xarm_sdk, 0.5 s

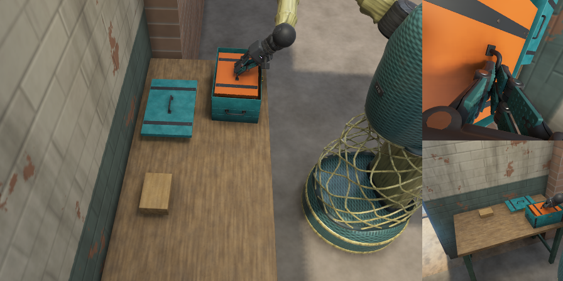R 664 -253 166, 66 -14 -74, 72 -15 68, 6. Camera 902 853 1191, -6 -59 -81, -99 11 0
arm.set_servo_cartesian([663.6, -252.6, 166.3, 137.5, -0.2, 78.0])
arm.set_gripper_position(48)

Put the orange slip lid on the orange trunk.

arm.set_servo_cartesian([663.1, -252.6, 156.0, 137.4, -0.2, 78.1])
arm.set_gripper_position(4)
